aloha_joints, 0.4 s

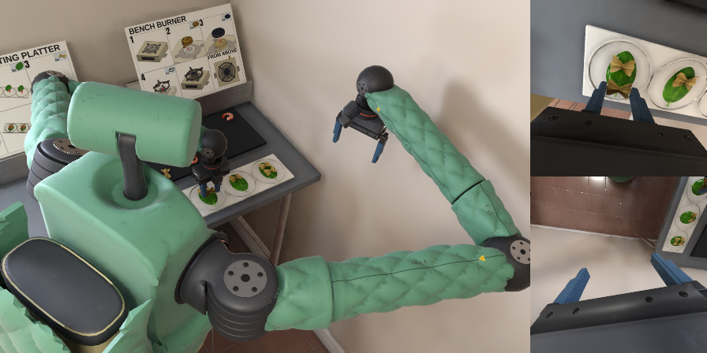R joints 93 48 -78 116 -83 102 -111, 679 -177 415, 0 0 -100, 0 100 0, 110. L joints 61 56 -85 126 65 -83 -40, 568 219 53, 0 0 -100, 94 -34 0, 41. Torso joints 807. Base. Camera -382 -510 1365, 61 34 -71, 57 -81 10
[1.062, 0.983, -1.491, 2.196, 1.133, -1.454, -0.692, 0.37, 1.618, 0.837, -1.363, 2.026, -1.441, 1.774, -1.937, 1.00, 0.807, 0.000, 0.000, 0.000]

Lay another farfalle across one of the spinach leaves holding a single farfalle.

[1.037, 0.975, -1.503, 2.174, 1.103, -1.431, -0.696, 0.33, 1.618, 0.837, -1.363, 2.026, -1.441, 1.774, -1.937, 1.00, 0.807, 0.000, 0.000, 0.000]
